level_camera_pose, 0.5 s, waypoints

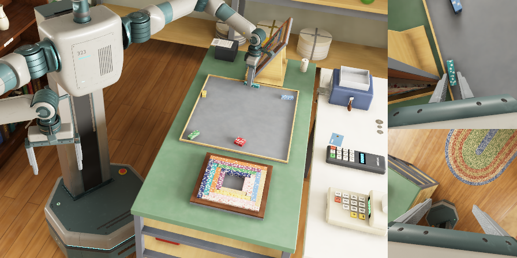R -396 1070 1055, -1 100 0, -98 0 -20, 128. L 349 1313 1956, 0 100 0, -36 0 -93, 29. Base. Camera 1341, 3 64 77, 100 -4 0
R401767514499600500402500480128 L587828739500600500464500407029 B500500500

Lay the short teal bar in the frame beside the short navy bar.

R401767514500600500402500480128 L587828739500600500464500407000
